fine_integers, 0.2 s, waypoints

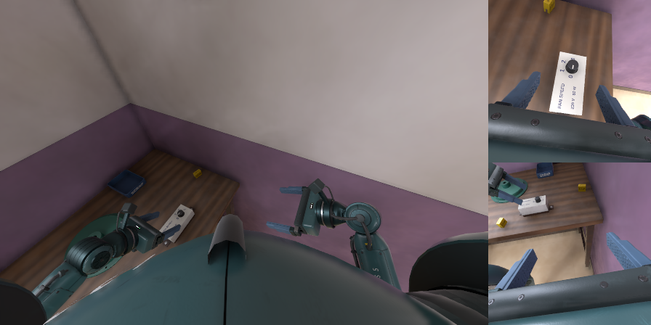R 327 -125 185, 44 71 -55, 87 -49 7, 110. L 346 245 91, 61 -38 -70, -53 -85 0, 88. Base. Camera 108 -6 640, 66 -5 -75, -7 -100 0
32690,-12475,18509,-20882,-12644,-11781,11000,34551,24452,9123,26046,-7509,10991,8808,0,0,0

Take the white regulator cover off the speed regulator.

32688,-12482,18489,-20879,-12641,-11779,11000,35486,23662,7423,26216,-7188,11063,8073,-8,-9,2
